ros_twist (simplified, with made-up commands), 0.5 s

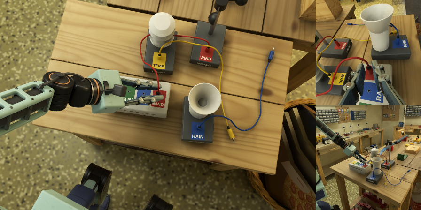R 456 32 107, 48 -61 -63, -79 -61 -1, 19. Base. Camera 255 -83 1025, 19 10 -98, 46 -89 0

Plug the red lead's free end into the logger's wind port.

twist: {linear: {x: 0.005, y: -0.004, z: 0.026}, angular: {x: 0.00, y: 0.00, z: 0.00}}
gripper: {position: 0.019}
cmd_vel: {linear: {x: 0.000, y: 0.000}, angular: {z: 0.000}}
